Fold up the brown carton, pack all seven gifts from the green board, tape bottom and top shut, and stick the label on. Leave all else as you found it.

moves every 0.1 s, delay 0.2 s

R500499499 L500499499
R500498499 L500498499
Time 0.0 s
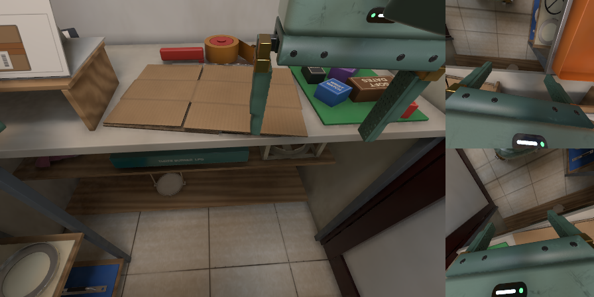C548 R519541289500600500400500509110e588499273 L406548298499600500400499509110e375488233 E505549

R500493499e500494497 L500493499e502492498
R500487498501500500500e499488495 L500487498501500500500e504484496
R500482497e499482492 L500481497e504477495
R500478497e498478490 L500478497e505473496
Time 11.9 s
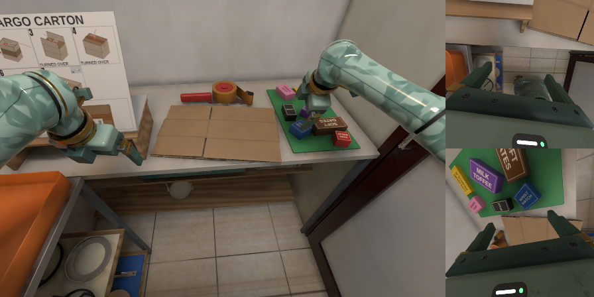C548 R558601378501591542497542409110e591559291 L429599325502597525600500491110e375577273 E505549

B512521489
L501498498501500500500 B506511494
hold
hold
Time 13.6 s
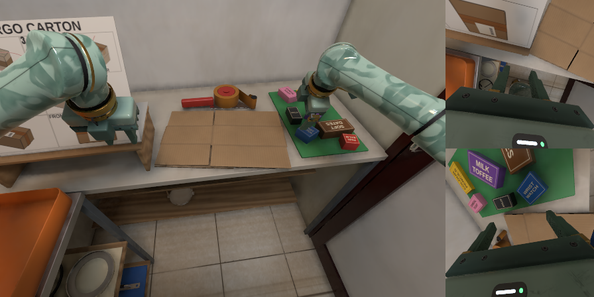C548 R558603378501591542497542409103e591560290 L439585333480594528596513525018e387552297 E505549

R499506500 L516535548512475509500
R500505500 L512536547513476509500
R500505499 L505538545513476509500
R500504499500500500495 L494539543513476509500
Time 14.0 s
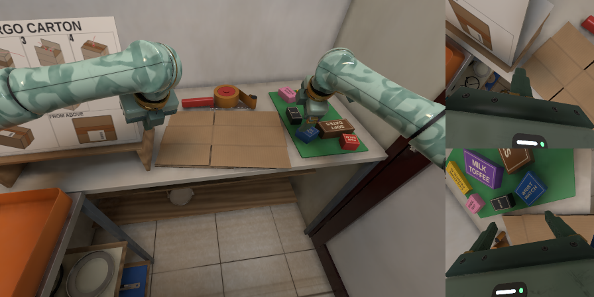C548 R558605378501591542497542409100e590561290 L446595352456585530577519561000e406550308 E505549

R500505500 L479538540513477509500
R500505500 L474530529510482507500
L483517514506491504500
hold
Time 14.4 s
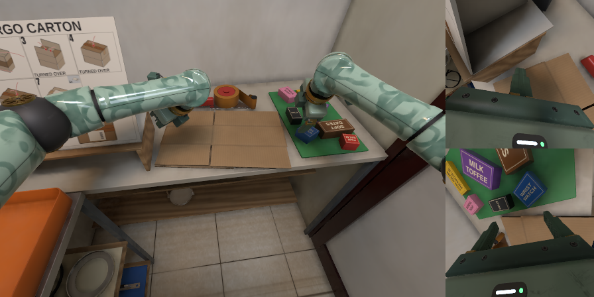C548 R558608378501591542497542409095e590562290 L441610370435572525549514586000e422560310 E505549

hold
L500501499
hold
R499500500 L499502500
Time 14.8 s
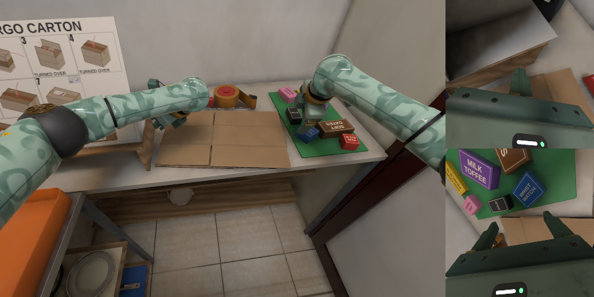C548 R558608378501591542497542409095e590562290 L438612372432570524545512588000e423561310 E505549

R496508503 L497510504
R492518508 L494521510500500499500
R490524512 L492528513
R490524512 L492529513
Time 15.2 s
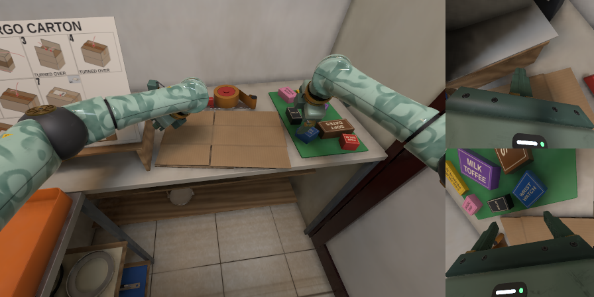C548 R557611379501591542497542409095e587564291 L438615373433570525545512588000e425563310 E505549

R493522508 L495526509
R495521503 L498523504
R498517501 L500517501
R499512500501500500500 L501513500
